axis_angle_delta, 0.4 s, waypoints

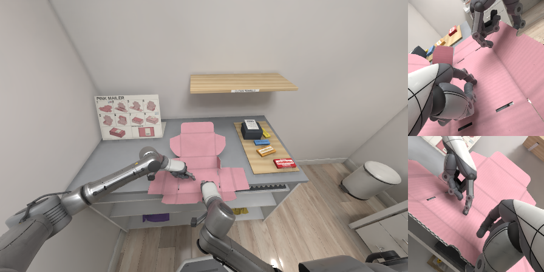R 422 -51 27, 24 2 -97, 97 7 24, 29, tips 14 18 123, 17 79 124, 7 47 80, -11 43 71. L 537 65 7, -1 -6 -100, -5 100 -6, 0, tips 27 -85 102, 30 -119 131, 5 -44 70, -11 -41 63. Base. Head -7 42. Camera 135 -10 681, 73 -9 -67, -12 -99 0

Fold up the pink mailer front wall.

right position: 5.0 -0.6 2.0; rotation: -0.08 1.00 0.00 12.7; gripper: 1.4; thumb: 0.2 0.8 -0.1; index: 0.0 0.0 0.0; middle: 0.0 0.0 0.1; ring: 0.0 0.0 0.1
left position: -0.2 0.2 -0.7; rotation: 1.00 0.08 -0.02 1.8; thumb: 0.0 0.0 0.0; index: 0.1 1.3 0.4; middle: 0.0 0.0 -0.1; ring: 0.0 0.0 0.0
base: 0.0 -0.1 0.0
head: 0.2 0.1
